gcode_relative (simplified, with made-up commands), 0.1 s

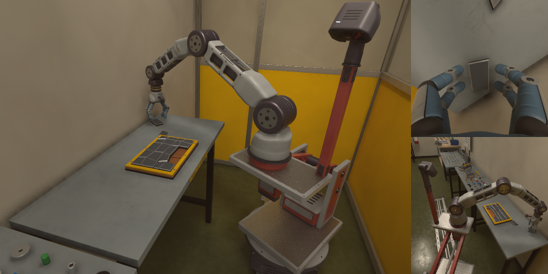R 411 -693 50, 1 0 -100, 99 -11 1, 57, tips 18 -36 146, 18 37 146, -18 37 147, -18 -37 147. Base. Camera 1051 476 546, -59 -68 -43, -76 65 2

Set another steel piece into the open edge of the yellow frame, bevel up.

G91 G1 X-0.6 Y-3.8 Z-3.1 A0.2 B0.1 C0.6 S57.4
